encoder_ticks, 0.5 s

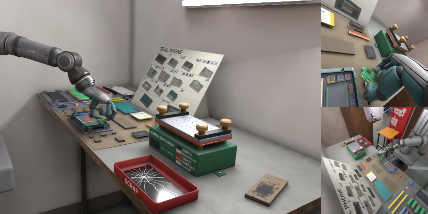R joints -79 54 -100 124 46 39 10, 450 -79 46, 0 -4 -100, 64 -77 3, 17, tips 14 18 91, 14 59 92, 6 37 59. Torso joints 398. Base. Camera 98 -946 353, 53 80 -26, 84 -54 4
1149,2658,910,3457,2576,2495,2163,17,14,18,91,14,59,92,6,37,59,398,0,0,2048

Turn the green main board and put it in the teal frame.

1143,2882,891,3369,2540,2746,2530,15,14,19,91,14,57,91,6,36,59,399,0,0,2048
